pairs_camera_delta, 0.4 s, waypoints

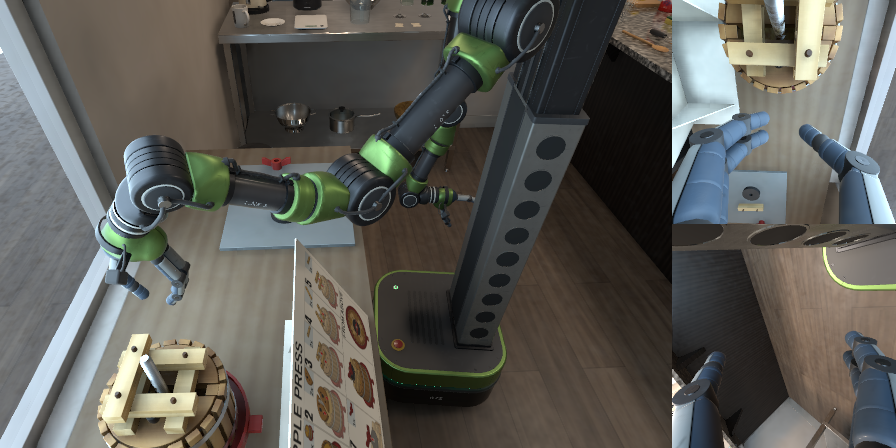R 475 -44 1572, 76 43 49, -65 48 59, 126, tips 0 -75 146, 12 74 147, -12 74 147. L -285 108 677, 3 76 65, -100 0 4, 32, tips 0 25 145, 12 -24 146, -12 -24 147. Base. Camera 1604, 0 -75 -67

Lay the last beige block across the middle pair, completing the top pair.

R: position x=+0 y=+0 z=+0 rotation rx=-0.1 ry=+0.0 rz=+0.0 thumb thumb_x=+0 thumb_y=+0 thumb_z=+0 index index_x=+0 index_y=+0 index_z=+0 middle middle_x=+0 middle_y=+0 middle_z=+0 | L: position x=+45 y=-78 z=+151 rotation rx=+0.4 ry=+9.8 rz=+8.1 grip=+1 thumb thumb_x=+0 thumb_y=+0 thumb_z=+0 index index_x=+0 index_y=-1 index_z=+0 middle middle_x=+0 middle_y=+0 middle_z=+0 | base forward=+0 left=+0 turn_left=+0.0
